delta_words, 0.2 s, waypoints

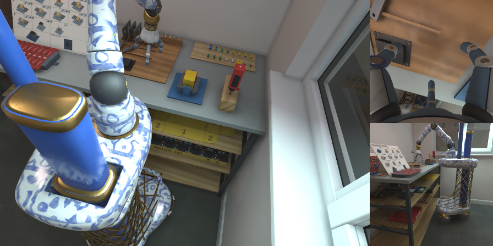R -119 687 992, -11 99 8, 88 14 -46, 126, tips 0 -71 146, 61 35 146, -61 36 146. Base. Camera 1628, 8 78 62, 99 -10 0

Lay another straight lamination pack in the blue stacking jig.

R left 45 down 1 away 48 tipaway 2 cw 5 tipleft 3 open 1t500500500i500500500m500500500 B500500500
